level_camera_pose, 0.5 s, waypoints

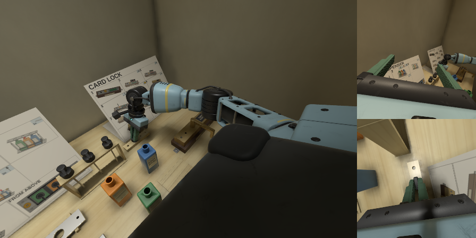R -209 516 413, -22 94 -27, -78 0 63, 10. L -463 136 -32, -10 7 99, 99 14 9, 110. Base. Head -46 44. Camera 557, 0 69 72, 100 0 0
R448629353478594473422500563010 L384534242490507599599514509110 B500500500 E500500

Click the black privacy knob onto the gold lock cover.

R448626353478594473422500563000
